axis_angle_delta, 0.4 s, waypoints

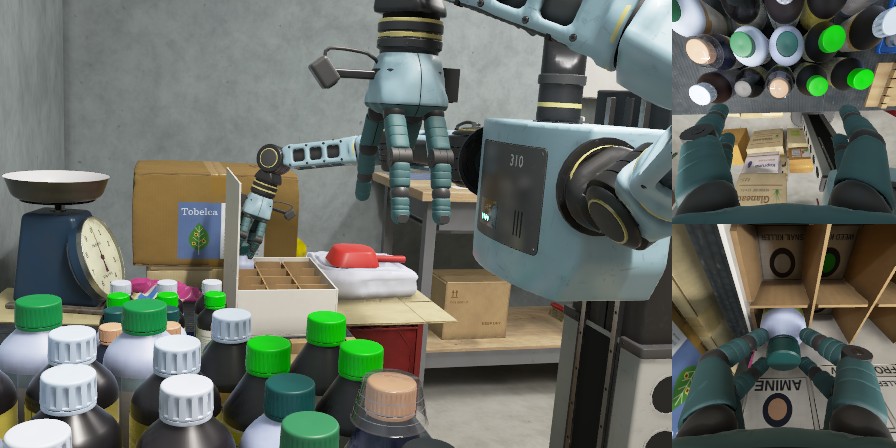R 437 -678 871, 31 2 -95, -4 100 1, 31, tips 19 -24 131, 19 24 130, -19 24 131, -19 -24 131. L 372 288 1137, 0 0 -100, 0 -100 0, 112, tips 19 66 131, 19 -66 131, -19 -66 131, -19 66 131. Base. Camera 570 913 1226, -21 -96 -18, -98 21 6

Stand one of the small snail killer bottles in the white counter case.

right position: -0.5 2.6 4.0; gripper: 3.2; thumb: -0.1 0.0 0.0; index: 0.0 0.0 0.0; middle: 0.0 0.0 0.0; ring: 0.0 0.0 0.0
left position: 0.0 0.0 0.0; rotation: -0.92 0.38 0.00 0.1
